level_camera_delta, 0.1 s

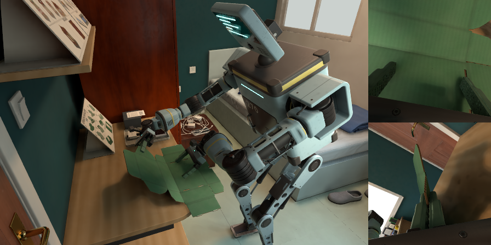R -226 657 904, -2 5 -100, -67 74 5, 2. L -37 739 871, -76 60 -24, -30 0 95, 110. Base. Camera 1517, -1 49 87, 100 3 0

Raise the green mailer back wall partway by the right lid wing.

R514485506490496514498 L501507499501500498500 B500500500
